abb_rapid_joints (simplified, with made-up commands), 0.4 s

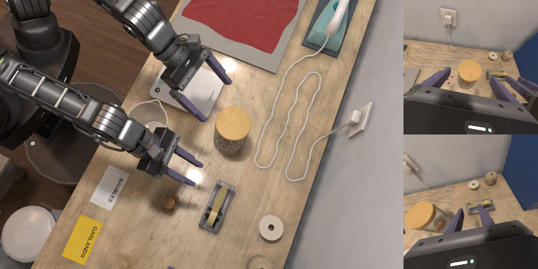R joints -55 47 -58 80 20 27 -1, 744 -81 203, 72 1 -69, 2 -100 0, 40. L joints -35 27 -24 80 -16 35 11, 719 104 264, 70 -10 -71, -14 -99 0, 110. Torso joints 537. Camera 823 -202 1015, -12 26 -96, 91 41 0
T_ROB_R: MoveAbsJ [-54.7,47.2,-57.8,80.4,20.0,27.2,-1.1], v10, fine, tool0;
T_ROB_R: g_MoveTo 40.1;
T_ROB_L: MoveAbsJ [-34.8,27.0,-24.5,80.3,-16.3,34.7,10.6], v10, fine, tool0;
T_ROB_L: g_MoveTo 109.6;
Set_torso [537.3];

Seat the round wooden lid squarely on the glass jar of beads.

Stop;
